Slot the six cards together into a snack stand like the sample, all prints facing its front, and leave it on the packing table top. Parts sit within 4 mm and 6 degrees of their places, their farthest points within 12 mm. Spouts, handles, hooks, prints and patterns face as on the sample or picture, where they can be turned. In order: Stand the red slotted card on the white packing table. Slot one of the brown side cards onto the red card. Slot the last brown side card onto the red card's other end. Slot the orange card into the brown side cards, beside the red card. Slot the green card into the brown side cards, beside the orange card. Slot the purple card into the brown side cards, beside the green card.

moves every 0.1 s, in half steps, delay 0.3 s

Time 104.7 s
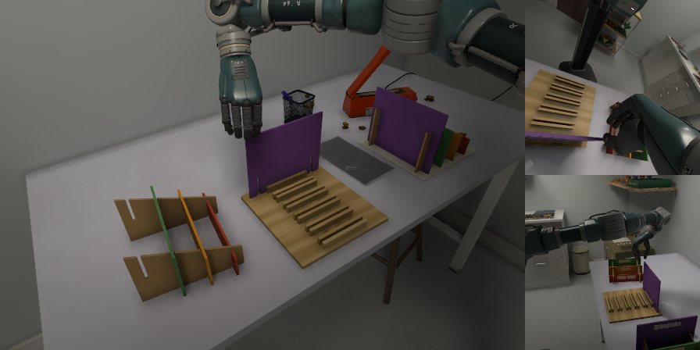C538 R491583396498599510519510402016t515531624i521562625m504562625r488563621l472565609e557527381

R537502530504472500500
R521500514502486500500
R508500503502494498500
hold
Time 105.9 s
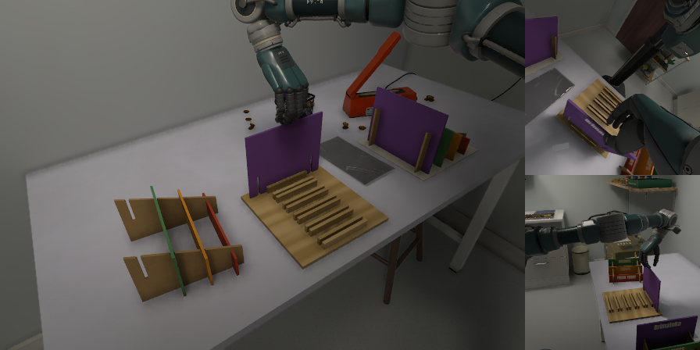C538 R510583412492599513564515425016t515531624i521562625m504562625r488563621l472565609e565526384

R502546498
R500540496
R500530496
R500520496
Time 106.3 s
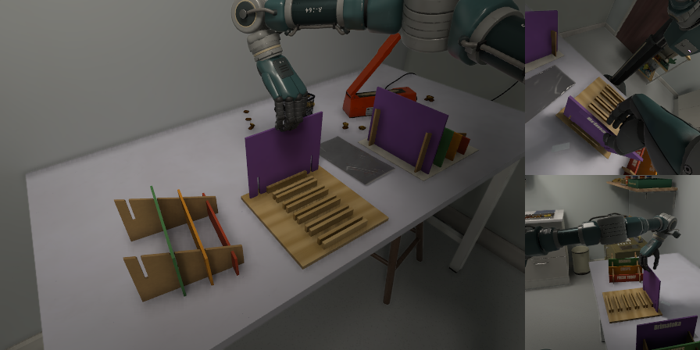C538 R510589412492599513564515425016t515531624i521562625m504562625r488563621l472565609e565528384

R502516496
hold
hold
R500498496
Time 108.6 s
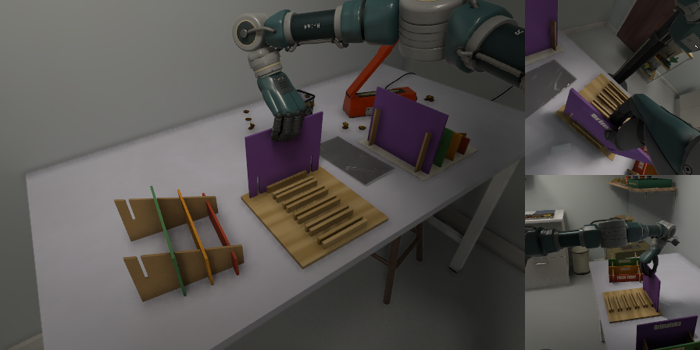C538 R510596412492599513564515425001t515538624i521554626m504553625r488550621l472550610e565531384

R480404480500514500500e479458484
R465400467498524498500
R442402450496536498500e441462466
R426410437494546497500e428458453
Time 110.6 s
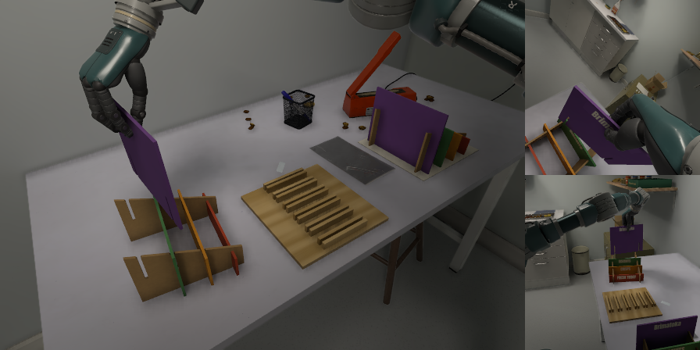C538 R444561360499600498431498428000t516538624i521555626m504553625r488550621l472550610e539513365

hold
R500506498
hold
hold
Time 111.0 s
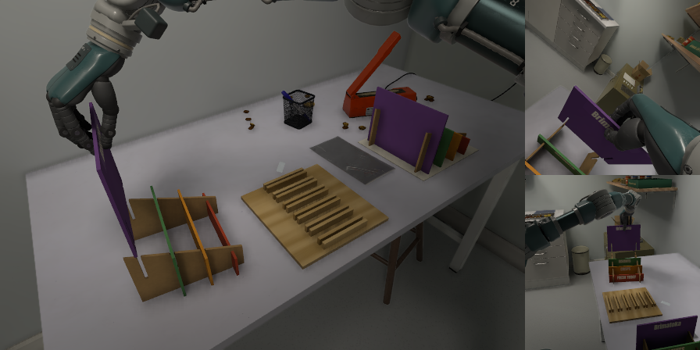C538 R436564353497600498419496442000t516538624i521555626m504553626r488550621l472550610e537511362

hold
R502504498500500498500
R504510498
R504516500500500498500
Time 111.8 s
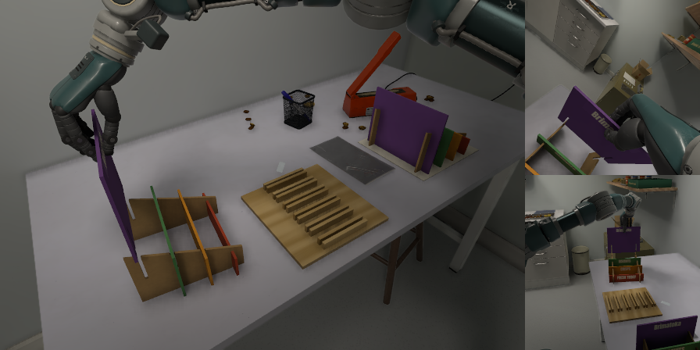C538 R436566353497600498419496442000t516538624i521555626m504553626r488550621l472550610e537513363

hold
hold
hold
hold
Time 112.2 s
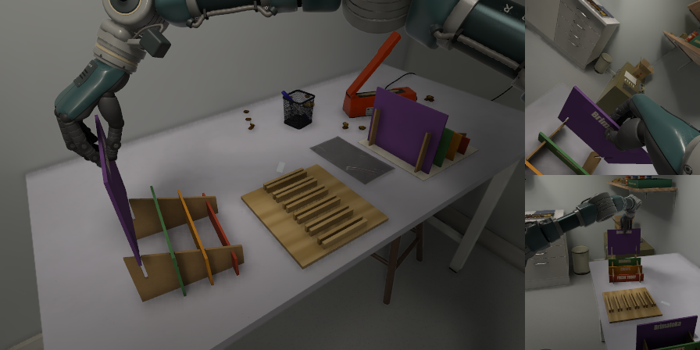C538 R436569354498600497419497442000t516538624i521555626m504553626r488550621l472550610e537514363

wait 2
R502500496
R500502496
R500504496
R500506496
R502508496
R502510498
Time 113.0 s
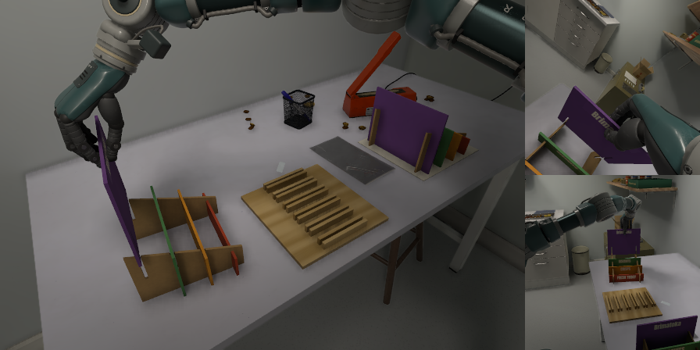C538 R436569353498600498419497442000t516538624i521555626m504553626r488550621l472550610e537514363

R502514498
R502514496
R502512496
hold
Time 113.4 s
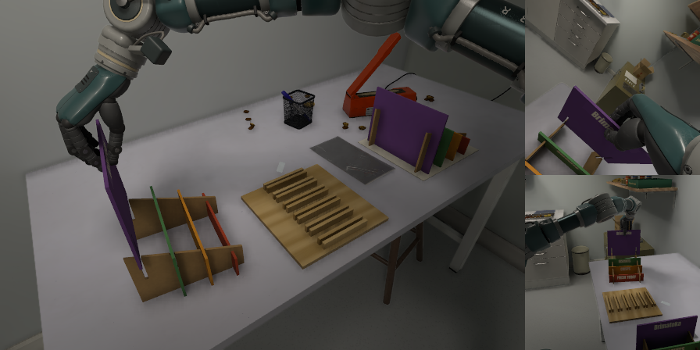C538 R436571353497600498419497442000t516538624i521555626m504553626r488550621l472550610e537515363

hold
hold
hold
R504518496i499491496
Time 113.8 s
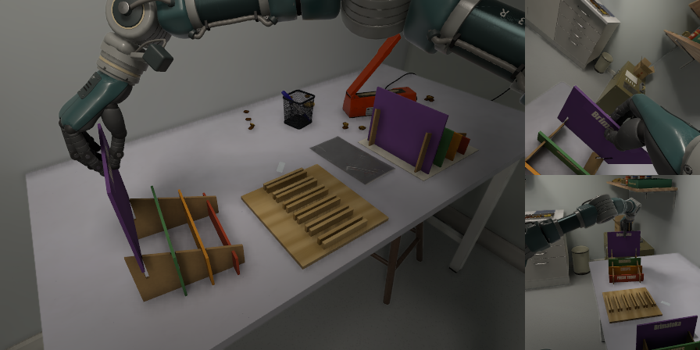C538 R436573353498600498419497442000t516538624i521555626m504553626r488550621l472550610e537516363

R506538499500500502500
R506550499
R502548500
R500548496
R500546496
R502546496
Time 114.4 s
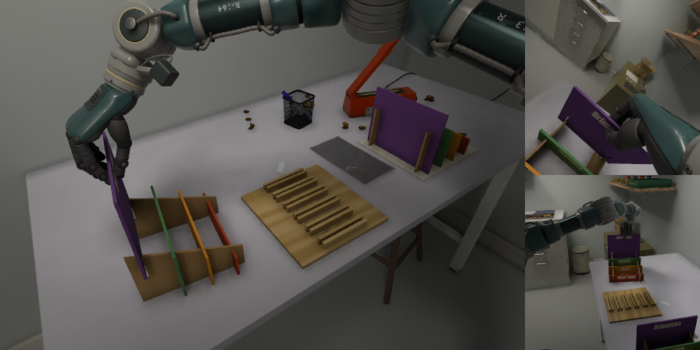C538 R437578353497600498419496442000t515538624i521555625m504553625r488550621l472550610e537518365

R502546498
R502546498
R502544498
R502536498
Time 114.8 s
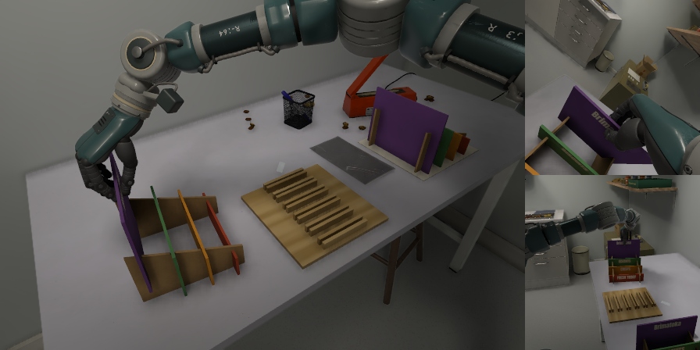C538 R437588353497600497419496442000t515538624i521555625m504553625r488550621l472550610e536523366

R502530496
R500520496
R502514496
R502510498
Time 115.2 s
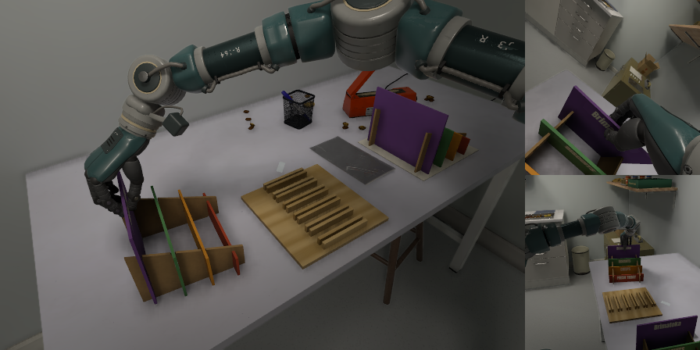C538 R437596353497600497419496442000t515538624i521555625m504553625r488550621l472550610e535527366

hold
hold
hold
R502508498
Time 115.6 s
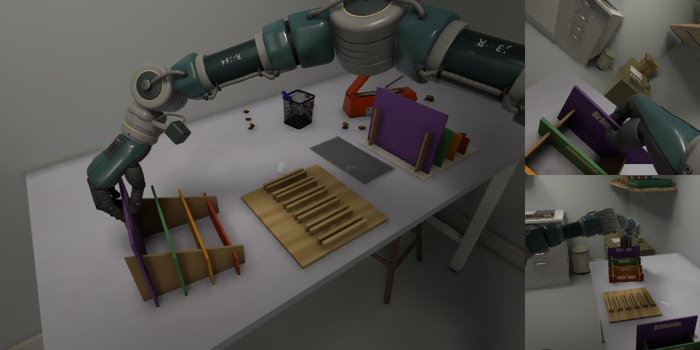C538 R437599353496600497419495442000t515539624i521555625m504553625r488550621l472550610e535529366

Rt499510497m500499499
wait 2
R502504498t500505499i500496499m500499500
R502502498t500501500i500500501m500500501r500500501
R502500498t500499500i500501500m500501500r500501500l500501500
Rt500498500i500501500m500502500r500502500l500502500
Rt500498499i500502499m500503499r500503500l500503500
Rt500497500i500503500m500503500r500504500l500504500
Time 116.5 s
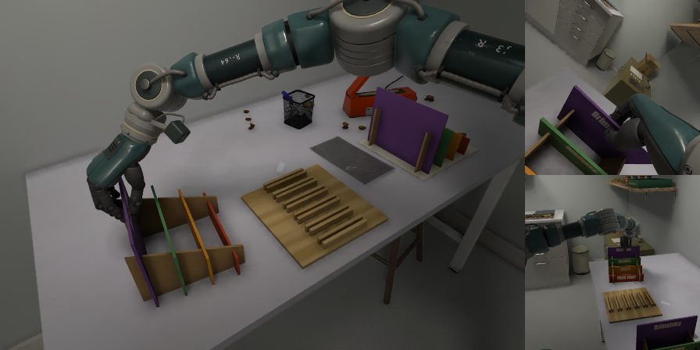C538 R437599353496600497419496442001t516538624i521555626m504553625r488550622l472550610e535529366

Rt500495500i500507499m500507500r500510500l500507500
Ri500505500r500508499l500510500
Rm500505500r500508500
R502496496l500506500
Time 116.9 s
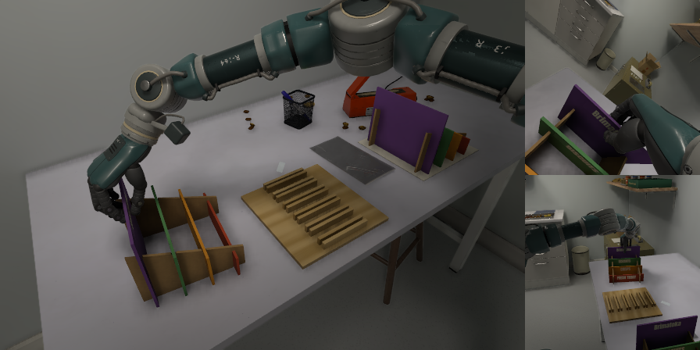C538 R437599353497600497419496442006t515535624i521557625m504556625r488553622l472553610e535529366

hold
hold
hold
R502488498
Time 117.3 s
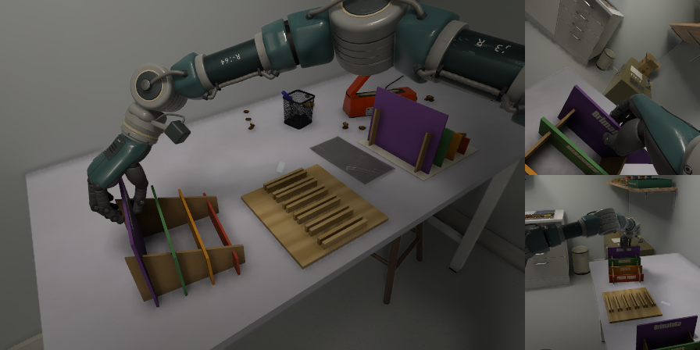C538 R437599353497600497419496442016t516531624i521562625m504562625r488563621l472564610e535529366

R502474498
R502448498
R502430496t499497500i500503500m500503500r500503500l500504500
R500412496t499491500i500509500m500509500r500509500l500509500
R500410496t500486500i500514500m500514500r500514500l500511500
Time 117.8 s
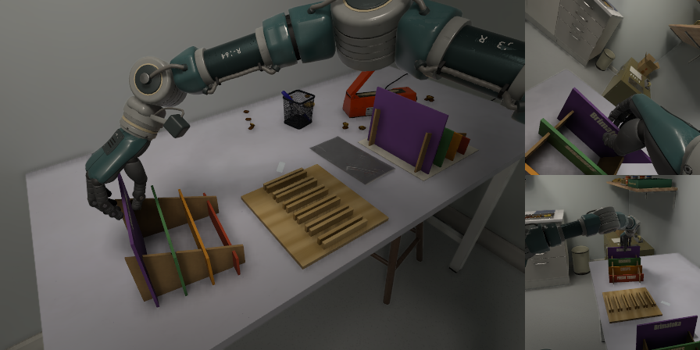C538 R437595354497600497418496442016t516531624i521562625m504562625r488563621l472564610e536527366

R500410496t500483500i500517500m500515500r500513500l500515500
R502420496t500486500i500514500m500514500r500513500l500514499
R502440496r500509500
R502462498
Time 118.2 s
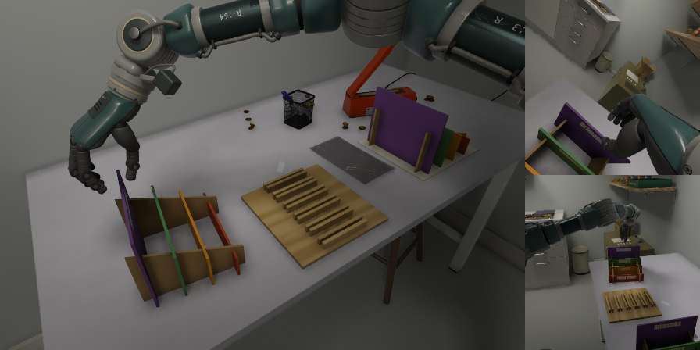C538 R437578354497600497419496442037t515521624i521573626m504573625r488574622l472574610e537519365

R502482498
R500492498
hold
hold
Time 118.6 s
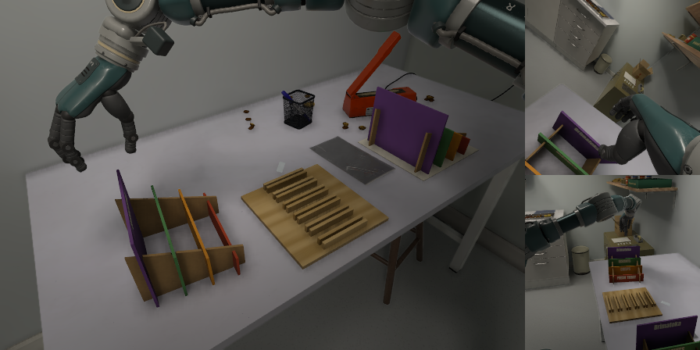C538 R437567354497600497419496442059t515510624i521584626m504584625r488585622l472586609e538514364

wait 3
R502502496
hold
R502502498
hold
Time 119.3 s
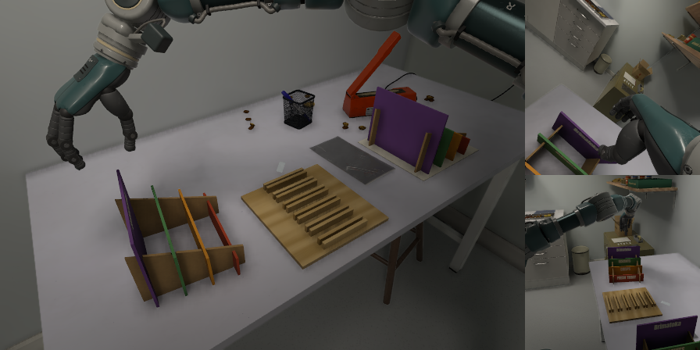C538 R437567353497600497419496442060t515509624i521584626m504584625r488585622l472586609e538513364

hold
hold
hold
hold
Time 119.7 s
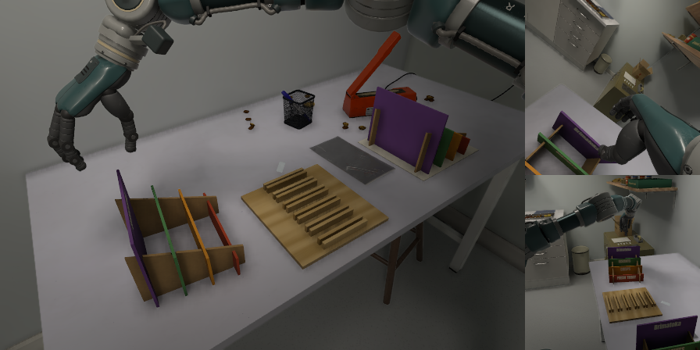C538 R437568354497600497419496442060t515509624i521584626m504584625r488585622l472586609e538514364

hold
hold
hold
hold
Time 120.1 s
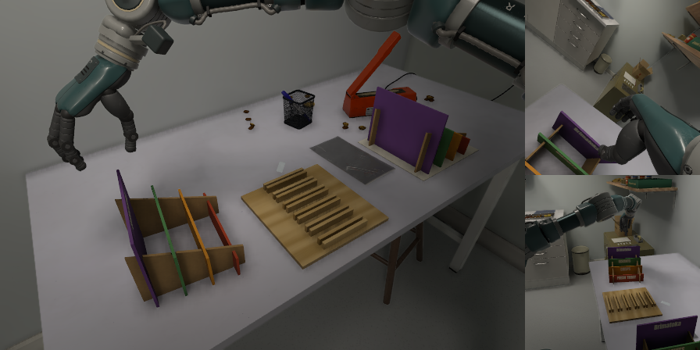C538 R437568354497600497419496442060t515509624i521584626m504584625r488585622l472586609e538514364

hold
hold
hold
hold
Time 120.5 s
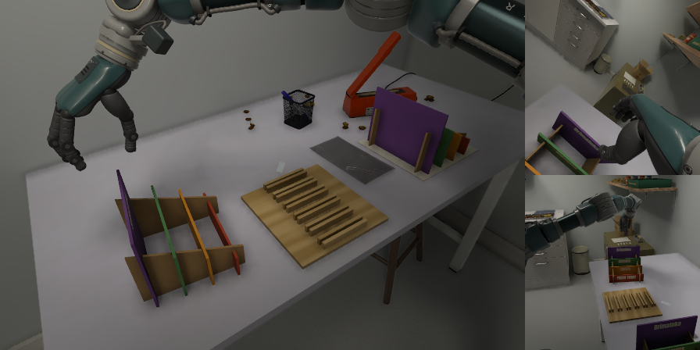C538 R437568354497600497419496442060t515509624i521584626m504584625r488585622l472586609e538514364

done
